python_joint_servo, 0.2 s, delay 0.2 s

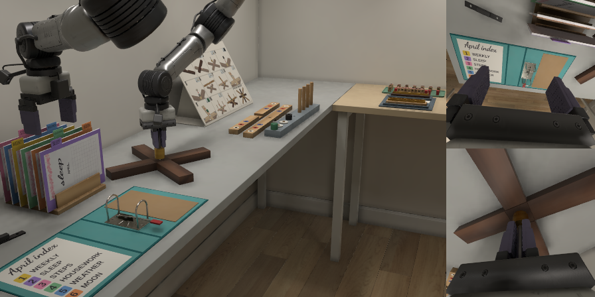R joints 42 6 -102 78 43 -69 -49, 329 48 76, 0 0 -100, 71 71 0, 9. L joints -12 61 -11 112 54 -81 25, 330 448 239, 0 0 -100, 0 -100 0, 94. Torso joints 753. Base. Camera -456 1215 518, 42 -85 -32, -90 -44 -2
right.servo_j([0.737, 0.110, -1.777, 1.362, 0.759, -1.199, -0.853])
right.gripper.move(0.009)
left.servo_j([-0.210, 1.071, -0.194, 1.961, 0.949, -1.406, 0.439])
left.gripper.move(0.094)
torso.move(0.753)
base.move(0.000, 0.000, 0.000)

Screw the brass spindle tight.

right.servo_j([0.585, 0.122, -1.552, 1.354, 0.613, -1.302, -0.118])
right.gripper.move(0.000)
